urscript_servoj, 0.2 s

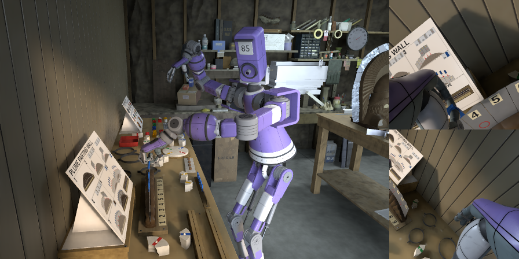R joints 128 81 -49 112 -84 112 -149, 333 -370 538, 1 0 -100, 100 0 1, 96, tips 15 -12 123, 21 106 124, 4 106 125, -13 107 122. L joints 103 30 -89 75 56 -52 44, 674 104 230, 13 -2 -99, -97 20 -13, 0, tips 20 -36 105, 19 -53 107, 7 -45 62, -10 -43 56. Torso joints 484. Base. Camera 986 1230 737, -41 -87 -28, -90 43 1
servoj([2.2345, 1.4139, -0.8565, 1.9481, -1.4611, 1.9588, -2.5996]) # right
rq_move(0) # right
set_thumb([0.015, -0.012, 0.123]) # right
set_index([0.021, 0.106, 0.124]) # right
set_middle([0.004, 0.106, 0.125]) # right
set_ring([-0.013, 0.107, 0.122]) # right
servoj([1.7963, 0.5285, -1.5455, 1.3079, 0.9724, -0.9026, 0.7689]) # left
rq_move(255) # left
set_thumb([0.020, -0.036, 0.105]) # left
set_index([0.019, -0.053, 0.107]) # left
set_middle([0.007, -0.045, 0.062]) # left
set_ring([-0.010, -0.043, 0.056]) # left
set_torso([0.484])
set_base([0.000, 0.000, 0.0000])

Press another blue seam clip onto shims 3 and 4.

servoj([2.2372, 1.4067, -0.8559, 1.9406, -1.4654, 1.9618, -2.6013]) # right
servoj([1.7896, 0.5206, -1.5490, 1.2935, 0.9762, -0.9007, 0.7603]) # left
rq_move(254) # left
set_thumb([0.020, -0.051, 0.098]) # left
set_index([0.022, -0.039, 0.098]) # left
set_torso([0.483])
set_base([0.000, 0.000, -0.0001])
